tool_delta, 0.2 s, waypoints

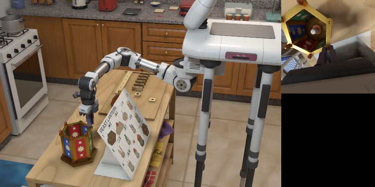R -267 995 1472, 0 100 0, 39 0 92, 12. Base. Camera 1181, -1 49 87, 100 2 0

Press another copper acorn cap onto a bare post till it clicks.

R500500497500500500488 B500500500
